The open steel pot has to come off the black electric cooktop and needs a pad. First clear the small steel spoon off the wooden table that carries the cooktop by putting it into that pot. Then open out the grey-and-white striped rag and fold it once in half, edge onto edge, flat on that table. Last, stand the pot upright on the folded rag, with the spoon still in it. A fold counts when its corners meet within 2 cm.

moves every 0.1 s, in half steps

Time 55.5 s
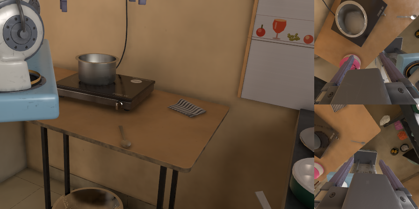C522 R486516462500600500533500406080e440446406 L414534553500600500533500406080e401445486

R500500500500500500497 L500500500500500500497
R504510490 L510510488500494500500
R513526475500500500495 L525524473500484500494
R524546453 L546542452500470500495
R533562435500500500494 L563556434500460500494
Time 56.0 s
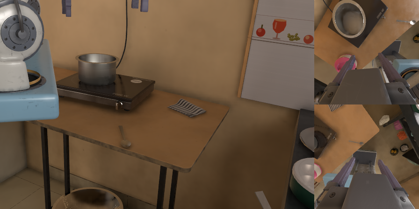C522 R489521457500600500533500406066e440446404 L419539548500600500543500410068e401445484

R537574423 L573566423500452500500
R541578420500500500495 L575568417500450500495
R541580418 L575570417500450498500
R541580418500500500494 L577570417500450498495
R541580418 L577572417500448498500
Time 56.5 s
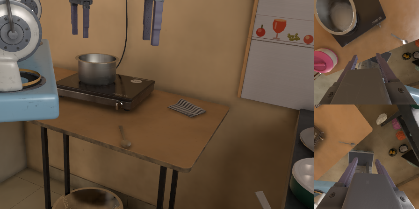C522 R497539440499600501533501406055e441446402 L436554530499600501573501432058e401445483

R541580418498500498495 L579570417500448498495
R539580420 L577572417498448498500
R539576422 L577572417498448498495
R533566433 L579572417498448498500
R526552447500500500500 L579570417500450498496
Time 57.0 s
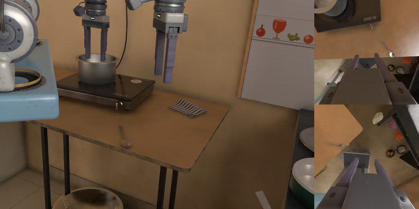C522 R505555423500600500533500406050e450447402 L452570512500600500594501465044e413446490

R517534465 L579570417500450498500
R509516482500500500497 L579572417498450498495
R502504494500500500497 L579572417498448498500
L579572419498448498496
L575578423500450498500
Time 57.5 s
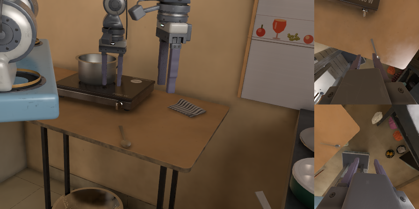C522 R507558420500600500533500406047e453448402 L469585494500600501600500502035e437453490

R500500500 L569590431498454500500
L552604446498464500500
L533614467
L517608485500492498500
L506588494
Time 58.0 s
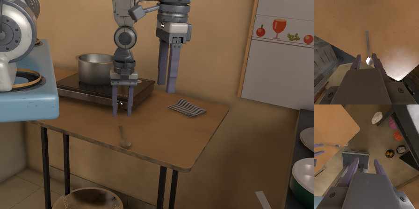C522 R507558420500600500533500406047e453448402 L477608485499600500598501521035e461471485

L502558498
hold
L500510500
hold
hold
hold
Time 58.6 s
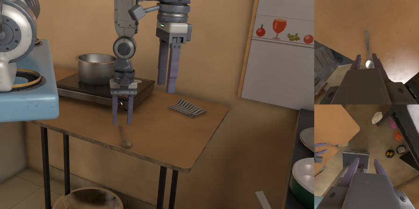C522 R507558420500600500533500406047e453448402 L478613485500600500598500521035e466477485

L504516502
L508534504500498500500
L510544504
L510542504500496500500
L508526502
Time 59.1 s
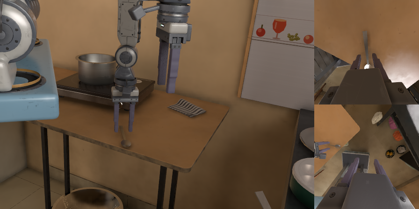C522 R507558420500600500533500406047e453448402 L479620486500600500597500523035e470483485

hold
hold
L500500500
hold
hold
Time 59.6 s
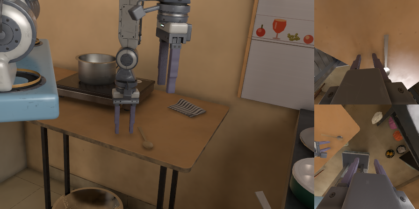C522 R507558420500600500533500406047e453448402 L480621486500600500597500523035e471484485

hold
L500498500
L502482500
L510468500
L534466499500498500500
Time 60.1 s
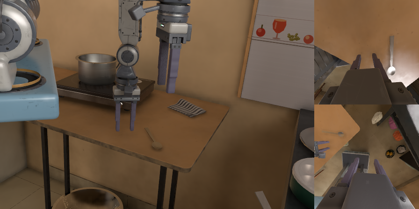C522 R507558420500600500533500406047e453448402 L481618486500600500597500523035e470482485

L556478500
L570496501500498500500
L566510501
L546524502
L524532501
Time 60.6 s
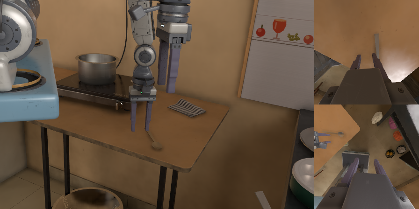C522 R507558420500600500533500406047e453448402 L493619486500600500597500524035e471484485

L508526500
hold
hold
hold
L506480500
L516464501
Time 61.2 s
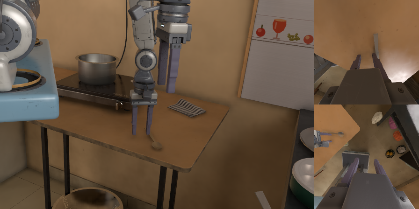C522 R507558420500600500533500406047e453448402 L494621486500600500597500524035e472487485

L540468500
L558488500
L552516500
L532532499
L512528498
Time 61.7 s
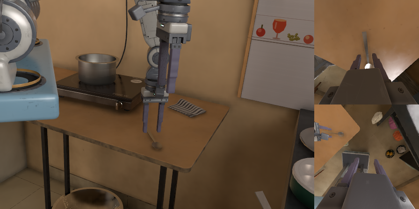C522 R507558420500600500533500406047e453448402 L503619486500600500597500524035e473488485

L504516500
hold
hold
L500500500
hold
L500502500
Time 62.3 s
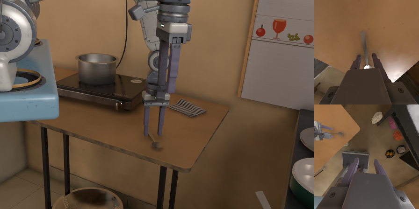C522 R507558420500600500533500406047e453448402 L503621486500600500597500524035e474490485

L500506500
L500510500
L500510500
L500510500
L500510500
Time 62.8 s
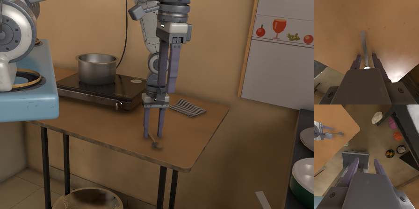C522 R507558420500600500533500406047e453448402 L503623486500600500597500524035e475492485

L500510500
L500510500
L500510500
L500500500
hold
hold
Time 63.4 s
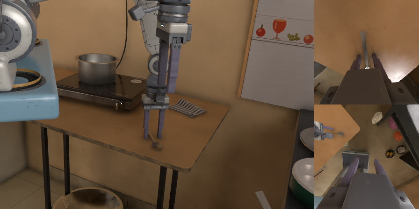C522 R507558420500600500533500406047e453448402 L503624486500600500597500524035e475492485

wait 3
L500500500500500500497
hold
L500500500500500500497
hold
L500500500500500500497
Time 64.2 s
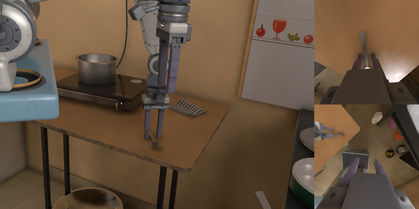C522 R507558420500600500533500406047e453448402 L503624486500600500597500524029e475492485

hold
L500500500500500500497
hold
L500500500500500500497
hold
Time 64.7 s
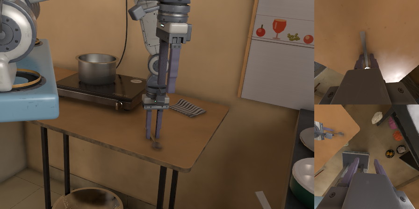C522 R507558420500600500533500406047e453448402 L504624486500600500597500524020e475492485

L500500500500500500497
hold
L500500500500500500497
hold
L500500500500500500497
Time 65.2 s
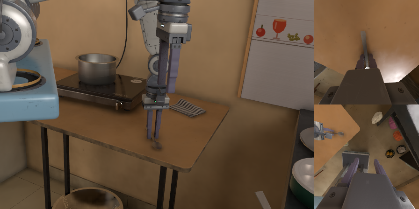C522 R507558420500600500533500406047e453448402 L504624486500600500597500524014e475492485

hold
L500500500500500500497
hold
hold
hold
hold
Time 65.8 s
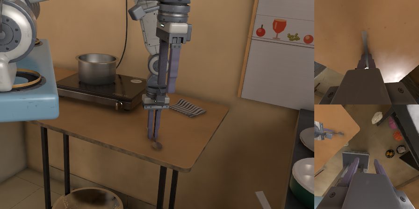C522 R507558420500600500533500406047e453448402 L504624486500600500597500524009e475492485

L498500500500500500496
L498500500500500500497
hold
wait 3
L500478500
L500452500500500498500
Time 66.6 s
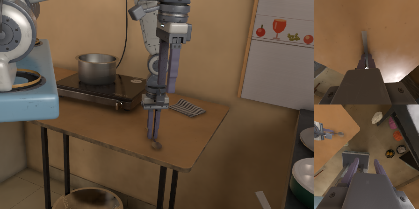C522 R507558420500600500533500406047e453448402 L503623486500600500597500524008e475492485

L502420500500504494500
L500400500500508492500
L500382500500512488500
L500372500503514486500
L498366502503516484500
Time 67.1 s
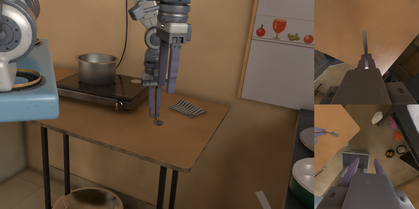C522 R507558420500600500533500406047e453448402 L504602486507600500598493518008e464474484

L494366508503516484500
L483372523505518484500
L472382541507518482500
L455402566509518482500
L443424586513516482500
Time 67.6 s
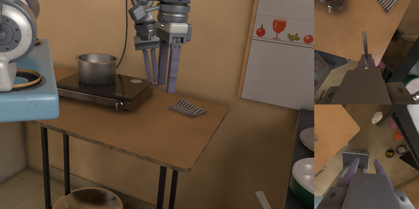C522 R507558420500600500533500406047e453448402 L499575492521598502598479505008e440455486

L432452601517516485500
L430472607519514487500
L425486611520514491500
L425490613522512493500
L423492615526512495500
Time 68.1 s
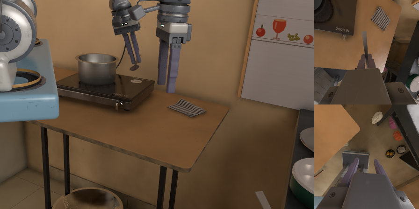C522 R507558420500600500533500406047e453448402 L484568515531594512595470491008e424448491

L423492615528510497500
L423492615528510499500
L425490617528510501500
L423490619530510503500
L421488619530508507500
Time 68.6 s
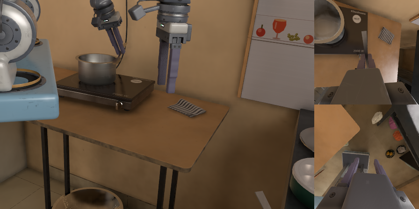C522 R507558420500600500533500406047e453448402 L469566540534590529593472477008e416447496

L421488621530508509500
L421488621531506513500
L421490621531506515500
L421490619531506515500
L421494617529506517500
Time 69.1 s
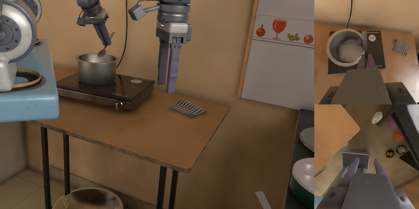C522 R507558420500600500533500406047e453448402 L452564565529584546593486467008e413448502

L425502611527506517500
L440524590521504515500
L459550562514502511500
L479574535
L491586516
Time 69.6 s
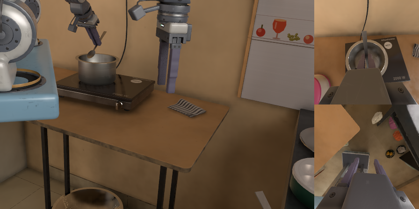C522 R507558420500600500533500406047e453448402 L441570582523579557593499463008e414454517

L498590504
L500590498
L500580498
L500570498
L500558500
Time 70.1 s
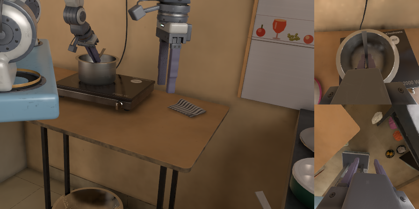C522 R507558420500600500533500406047e453448402 L441589583523579557593500463008e421466534

L500546500
L500528500
L500512500
hold
hold
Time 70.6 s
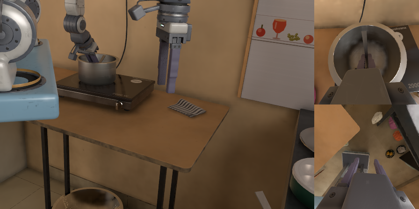C522 R507558420500600500533500406047e453448402 L441595583523579557593500463008e423472539

L500500500500500500518
hold
hold
hold
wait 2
L496474488
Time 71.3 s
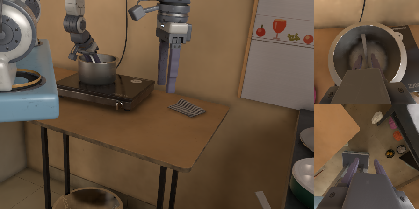C522 R507558420500600500533500406047e453448402 L441595583523579557593500463026e423472539

L491448476
L486420461
L484408457496500502500
L484402457480500509500
L486400457463500515500
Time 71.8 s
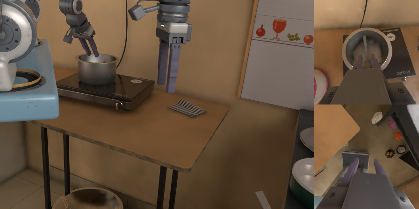C522 R507558420500600500533500406047e453448402 L438577575521583552593500463026e417457522

L508410460451496512500
L544428462448484506500
L583456469452474498500
L613488481462464494500
L627514487470460491500
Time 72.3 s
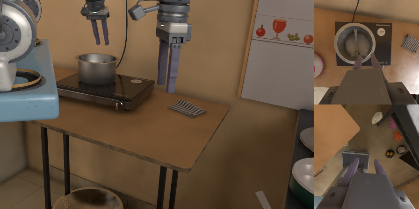C522 R507558420500600500533500406047e453448402 L451566568514596524598491480026e416450509

L634526491476458491500
L634528493478458491500
L634528493480458493500
L634530493482458495500
L634534493484456497500
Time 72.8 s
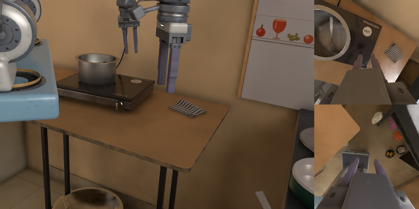C522 R507558420500600500533500406047e453448402 L481572566512598513598487513026e433460517

L630540491484456499503
L627550489484456499500
L621560485486454501507
L613572483488454504500
L607582480488454506507
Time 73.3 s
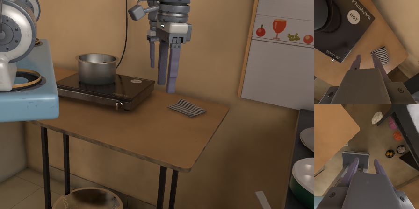C522 R507558420500600500533500406047e453448402 L507585563506600505588492547043e453478523

L599590480490456506500
L593594480492458506505
L583594479494460506500
L565588483496468506500
L540576490498480502500
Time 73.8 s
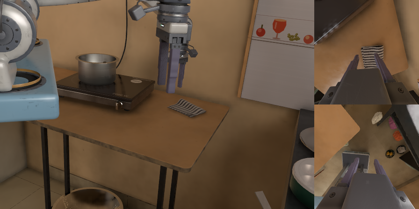C522 R507558420500600500533500406047e453448402 L525605559499600500571500570048e468506524

L520554495
L508530500
hold
hold
hold
hold
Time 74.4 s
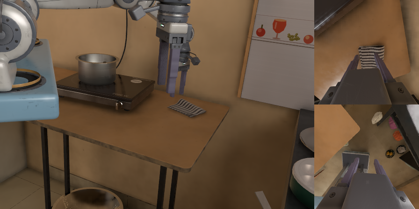C522 R507558420500600500533500406047e453448402 L527610558500600500570500572048e470514524

L498520502
L496540504502500498500
L494556504
L496556504502500496500
L498544502
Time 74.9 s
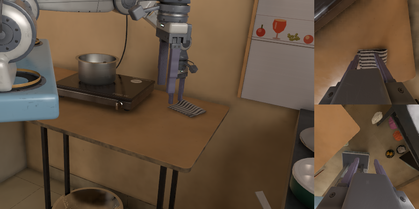C522 R507558420500600500533500406047e453448402 L526619559501600501570498572048e471518525

L500532502
L500520500
L500514500
L500508500
hold
L498506498500500502500
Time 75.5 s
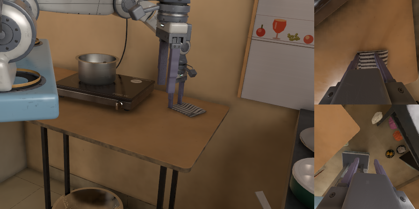C522 R507558420500600500533500406047e453448402 L526622559503600502570497572048e471521525

hold
hold
L498506498500500502494
hold
hold
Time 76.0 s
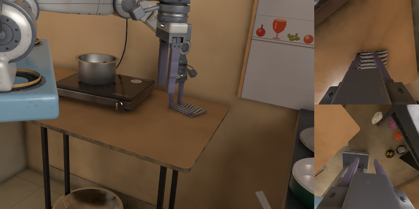C522 R507558420500600500533500406047e453448402 L527623560503600503569496572042e471521525

L496506498498500502494
hold
L496504498498500502494
hold
L496504498498500502494
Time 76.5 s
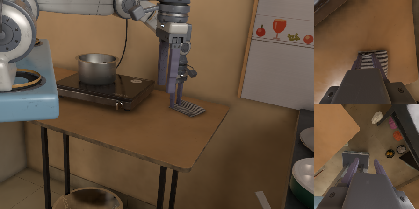C522 R507558420500600500533500406047e453448402 L526623559502600502569497572031e471522525

hold
L496504498500500500494
hold
L498504498500500500494
hold
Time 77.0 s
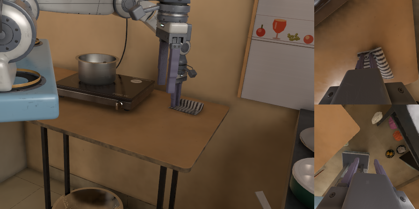C522 R507558420500600500533500406047e453448402 L526623559503600502569497572015e471521525

L498504500498500502495
hold
L498504500500500502497
hold
L498506500500500500497
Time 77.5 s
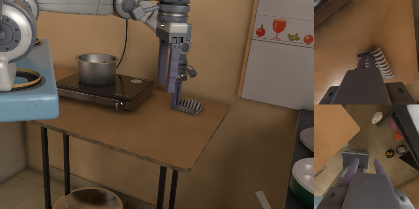C522 R507558420500600500533500406047e453448402 L526623559502600502569497572009e471522525

hold
L498506500
hold
L498506500500500502497
hold
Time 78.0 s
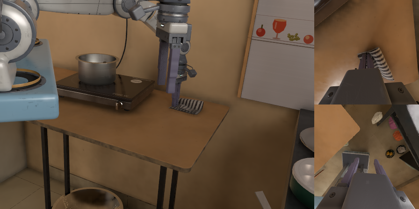C522 R507558420500600500533500406047e453448402 L526623559502600502569497572002e471521525

hold
hold
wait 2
R498504504 L498486496498500502500
R496508506 L496470490496500504500
R492512510 L489466470496496504500
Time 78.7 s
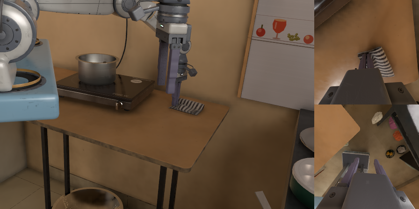C522 R507559420500600500533500406047e453448402 L526621559501600501569499572002e471520525

R490512510500498500500 L482472447498492502500
R488514512 L473484425500488502500
R490516512 L469492413500488500500
R489516514 L466496407500486500500
R489516514 L466498405500486500500
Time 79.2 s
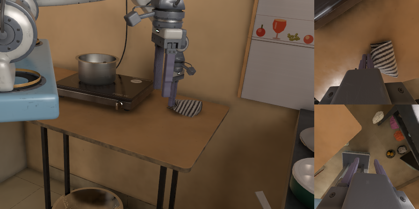C522 R504562423500600500534500406047e454448404 L520617544500600500564499577002e471505518

R487516514500498500500 L466498405500486500500
R489516514 L466500405498486500500
R490516512 L466500407498486500500
R489516514 L466500407498486502500
R489516514 L466500407500486502500
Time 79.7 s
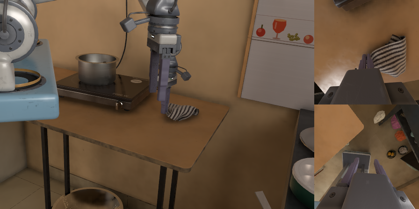C522 R502565426500600500535500406047e455449405 L513617523500600500555500583002e472494508

R489516514500498500500 L466500405500486500500
R489516514 L466498405500486500500
R489514514 L466500405500488500500
R491514516 L466500407500488500500
R491516518 L468498409498488500500
